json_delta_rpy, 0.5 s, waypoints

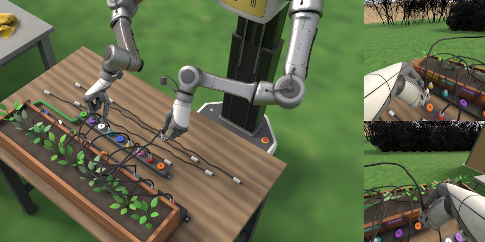R 792 -152 229, 23 43 -87, 81 -58 -7, 0, tips 17 40 133, 18 63 135, 7 48 67, -11 46 60. L 703 73 220, 33 -36 -87, -65 -76 7, 0, tips 17 -41 134, 17 -64 135, 7 -49 67, -12 -47 60. Base. Camera 1364 639 1340, -52 -38 -77, -61 79 2

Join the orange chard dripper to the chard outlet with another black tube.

{"right": {"position": {"x": 30.2, "y": 4.4, "z": -91.9}, "rotation": {"roll": -0.9, "pitch": -8.4, "yaw": -3.8}, "thumb": {"thumb_x": -6.0, "thumb_y": 38.0, "thumb_z": -20.0}, "index": {"index_x": 5.7, "index_y": -38.3, "index_z": -23.1}, "middle": {"middle_x": 0.0, "middle_y": 0.0, "middle_z": 0.1}, "ring": {"ring_x": 0.0, "ring_y": -0.1, "ring_z": 0.0}}, "left": {"position": {"x": 16.1, "y": -2.9, "z": -82.2}, "rotation": {"roll": 0.9, "pitch": -8.0, "yaw": 9.3}, "thumb": {"thumb_x": 5.8, "thumb_y": -37.1, "thumb_z": -19.7}, "index": {"index_x": 7.8, "index_y": 39.0, "index_z": -22.0}, "middle": {"middle_x": 0.0, "middle_y": 0.0, "middle_z": 0.1}, "ring": {"ring_x": 0.0, "ring_y": 0.0, "ring_z": 0.1}}, "base": {"forward": 0.0, "left": -0.1, "turn_left": 0.0}}
